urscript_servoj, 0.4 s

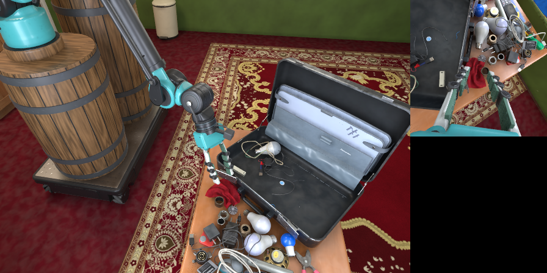R joints -72 70 150 -11 65 -154, 510 727 117, 30 34 -89, 75 -66 0, 44. Camera 1020 779 761, -71 -15 -69, -18 98 -2
servoj([-1.2530, 1.2289, 2.6256, -0.1985, 1.1356, -2.6937])
rq_move(159)

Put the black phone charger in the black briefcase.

servoj([-1.1348, 1.2536, 2.6301, -0.2015, 1.1156, -2.7055])
